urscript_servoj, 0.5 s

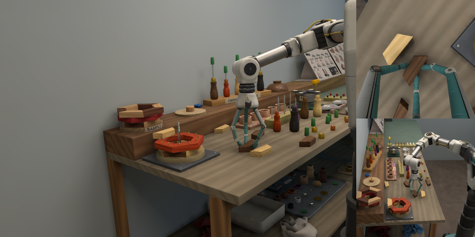R joints 93 60 -109 106 -92 71 -133, 457 -235 18, 0 5 -100, 100 0 0, 36, tips 0 -30 199, 18 13 198, -17 13 198. Torso joints 379. Base. Camera -88 832 403, 62 -75 -22, -78 -62 -7
servoj([1.6251, 1.0397, -1.8982, 1.8571, -1.6123, 1.2423, -2.3219])
rq_move(203)
set_thumb([0.000, -0.030, 0.199])
set_index([0.018, 0.013, 0.198])
set_middle([-0.017, 0.013, 0.198])
set_torso([0.379])
set_base([0.000, 0.000, 0.0000])

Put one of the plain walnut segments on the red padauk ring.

servoj([1.6572, 1.0421, -1.8926, 1.8647, -1.5888, 1.2699, -2.3228])
rq_move(224)
set_thumb([0.000, -0.022, 0.197])
set_index([0.018, 0.006, 0.198])
set_middle([-0.016, 0.004, 0.198])
set_base([0.000, 0.000, -0.0002])
